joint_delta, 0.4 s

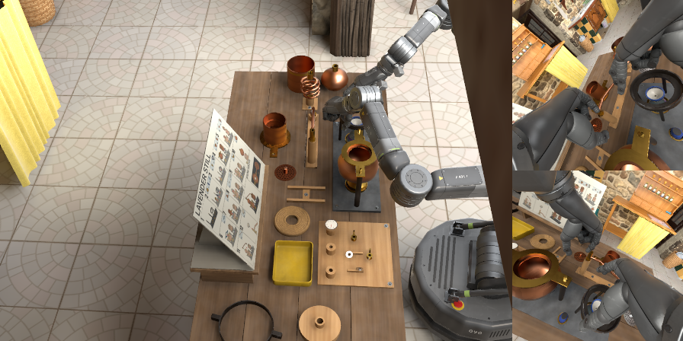R joints 118 37 -94 107 78 -63 70, 535 -48 229, -2 25 -97, 98 19 3, 96, tips 15 -12 123, 23 102 125, 6 106 125, -10 40 66, -22 39 60. L joints 106 28 -79 86 79 -69 26, 604 46 228, 3 -2 -100, -83 56 -4, 24, tips 15 -19 125, 15 -74 126, 6 -43 74, -10 -40 66, -22 -39 59. Torso joints 188. Base. Camera 411 1479 1636, 21 -63 -75, -96 -26 -5

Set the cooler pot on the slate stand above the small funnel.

R487554499498485514449476t500518501i500489500m500486500r500500500l500500500 Lt500500500i500501500m500500500r500500500l500500500 B500500500
